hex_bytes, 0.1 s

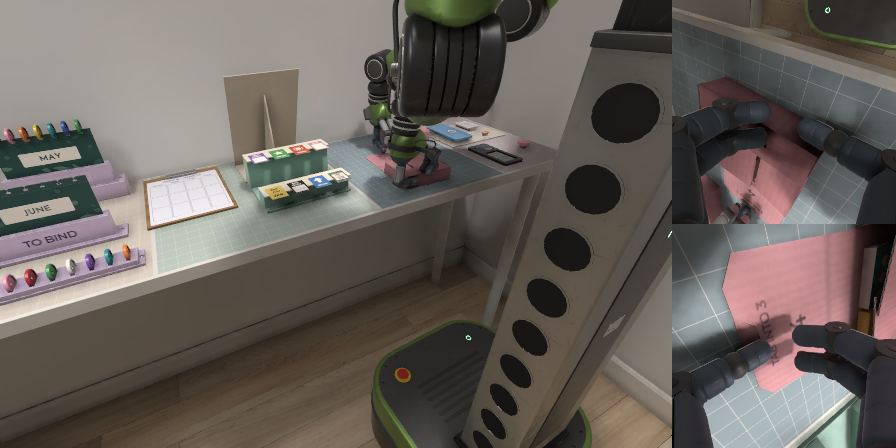R 137 384 974, 16 86 -49, 26 -52 -81, 16, tips 0 -18 132, 12 15 131, -12 15 131. L 198 374 767, 42 86 28, -73 51 -46, 21, tips 0 19 130, 12 -18 130, -12 -19 129. Base. Camera 1199, -2 55 84, 100 3 0

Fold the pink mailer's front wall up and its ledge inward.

7C47E67C183B7FB7EFBF38008008008008008008008008007FC802801800800800D8B800800800800800800800800800800800800
